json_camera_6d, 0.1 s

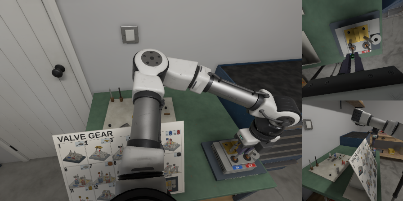R 340 186 538, 0 71 71, 99 -10 10, 12. Base. Camera 657, 0 -71 -70
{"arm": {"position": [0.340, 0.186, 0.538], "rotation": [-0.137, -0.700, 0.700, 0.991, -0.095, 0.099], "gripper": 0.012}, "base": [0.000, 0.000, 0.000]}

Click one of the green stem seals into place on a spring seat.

{"arm": {"position": [0.340, 0.190, 0.542], "rotation": [-0.137, -0.707, 0.694, 0.991, -0.092, 0.102], "gripper": 0.000}, "base": [0.000, 0.000, 0.000]}
